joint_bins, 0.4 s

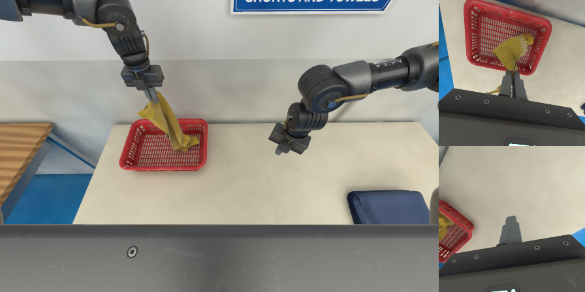R joints 98 33 -114 127 -70 -11 32, 426 -218 1073, 9 1 -100, -49 -87 -6, 0. L joints 115 23 -125 91 -65 23 -24, 578 237 1181, 0 0 -100, 1 -100 0, 4. Torso joints 918. Base. Head 0 58. Camera 119 0 1599, 53 0 -85, 0 -100 0

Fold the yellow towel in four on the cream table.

128 128 128 128 128 128 128 0 111 145 128 126 129 111 112 0 127 128 128 128 128 128
